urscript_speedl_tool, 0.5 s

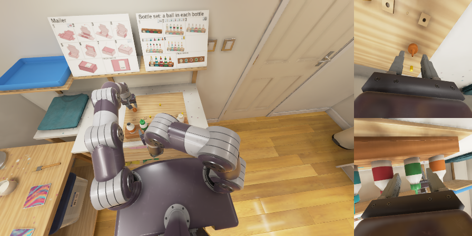R -203 697 364, -44 47 76, -86 1 -50, 68. L -344 725 580, -4 98 17, -97 0 -25, 45. Base. Camera 804, 0 84 54, 100 0 0

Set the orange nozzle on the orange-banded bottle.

speedl(in_tool([0.000, 0.000, 0.000, 0.00, 0.00, 0.00]), a=5) # right
rq_move(71) # right
speedl(in_tool([0.006, -0.001, 0.073, 0.00, 0.00, 0.00]), a=5) # left
rq_move(134) # left
set_base([0.000, 0.000, 0.000])
